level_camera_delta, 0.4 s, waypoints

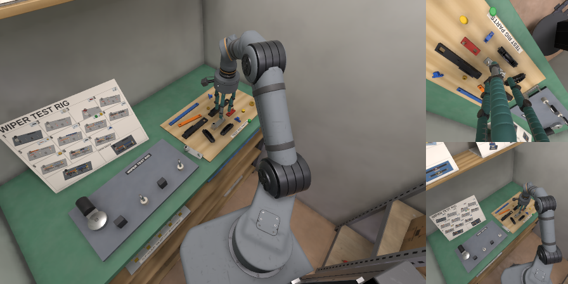R 44 624 668, -6 100 3, 73 6 -68, 54. Camera 732, 0 79 61, 100 0 0

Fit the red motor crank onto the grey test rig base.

R549518571503494500500
